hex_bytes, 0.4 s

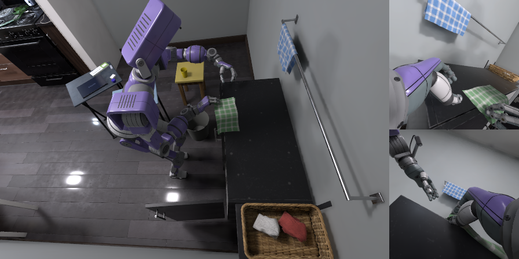R 11 939 788, 91 34 24, 33 -94 8, 0, tips 14 37 126, 19 50 125, 3 48 126, -13 47 122. L 87 882 900, -3 52 -85, -95 24 18, 40, tips 15 -19 124, 21 -74 125, 4 -74 125, -13 -75 122. Base. Camera 1750, -13 84 52, 99 15 0

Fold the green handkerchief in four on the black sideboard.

7E986B7DD7CE861908FE8800800800800800800800800800800800800800800800800800800949800800800800800800800800800800800800800800800
